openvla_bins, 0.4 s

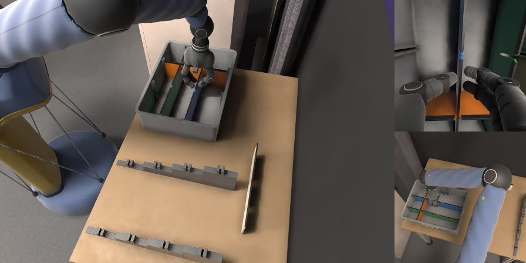R 0 -197 1118, -5 53 85, -97 -24 9, 11, tips 0 -17 176, 15 16 178, -15 16 177. Base. Camera 928, -2 -55 -83

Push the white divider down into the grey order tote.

128 104 86 128 128 128 39 128 127 128 128 128 128 128 129 128 128 128 128
